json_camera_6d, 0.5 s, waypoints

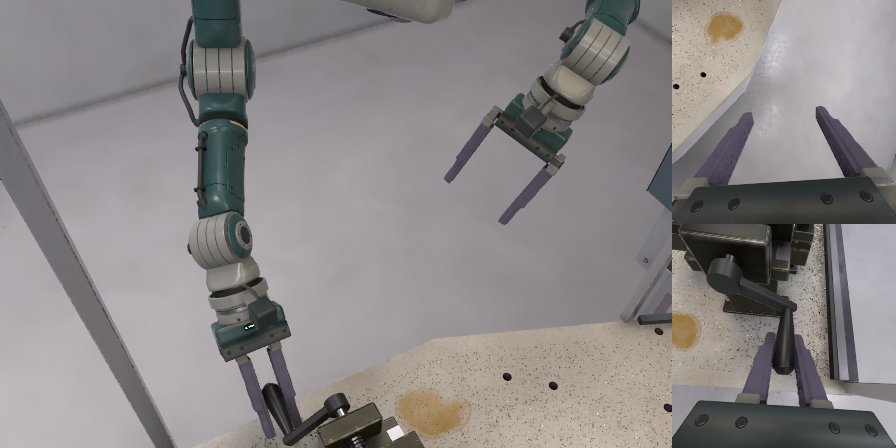R -66 235 751, 29 95 15, -90 32 -30, 22. L 194 -40 844, -42 66 62, -77 -62 14, 80. Camera 1621, -1 -66 -76
{"right": {"position": [-0.066, 0.235, 0.751], "rotation": [0.331, 0.047, -0.943, -0.899, 0.319, -0.299], "gripper": 0.022}, "left": {"position": [0.194, -0.040, 0.844], "rotation": [-0.478, 0.420, -0.771, -0.773, -0.619, 0.142], "gripper": 0.080}}

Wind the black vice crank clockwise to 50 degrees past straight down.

{"right": {"position": [0.005, 0.231, 0.799], "rotation": [0.171, 0.129, -0.977, -0.870, 0.485, -0.089], "gripper": 0.000}, "left": {"position": [0.195, -0.041, 0.845], "rotation": [-0.479, 0.421, -0.770, -0.773, -0.619, 0.142], "gripper": 0.080}}
